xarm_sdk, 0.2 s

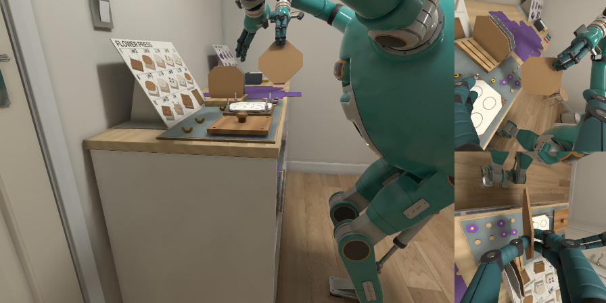R 357 -233 1041, -1 58 -82, 1 82 58, 0, tips 0 -8 145, 12 10 147, -12 8 147. L 413 -55 1053, 0 -87 -50, -70 -36 62, 126, tips 0 91 135, 12 -89 137, -12 -90 136. Base. Camera 295 923 1016, 23 -91 -34, -97 -23 -4
right.set_servo_cartesian([357.2, -232.6, 1041.3, 144.9, -0.6, 179.9])
right.set_gripper_position(0)
right.move_thumb(0.0, -8.2, 145.4)
right.move_index(11.5, 9.7, 146.5)
right.move_middle(-11.5, 8.2, 147.0)
left.set_servo_cartesian([412.5, -55.0, 1053.4, 128.8, -37.3, -26.0])
left.set_gripper_position(850)
left.move_thumb(0.0, 90.7, 135.1)
left.move_index(11.5, -89.3, 136.7)
left.move_middle(-11.5, -89.6, 136.2)
base.move(0.0, 0.0, 0.0)

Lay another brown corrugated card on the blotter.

right.set_servo_cartesian([379.1, -211.6, 1044.9, 147.6, -0.2, 179.8])
right.set_gripper_position(1)
right.move_thumb(0.0, -2.8, 143.0)
right.move_index(11.5, 7.1, 144.7)
right.move_middle(-11.5, 4.4, 145.7)
left.set_servo_cartesian([412.6, -54.9, 1053.3, 128.7, -37.3, -26.0])
left.move_thumb(0.0, 90.9, 135.0)
left.move_index(11.5, -88.8, 137.2)
left.move_middle(-11.5, -90.5, 136.3)
base.move(-0.1, -0.1, 0.0)
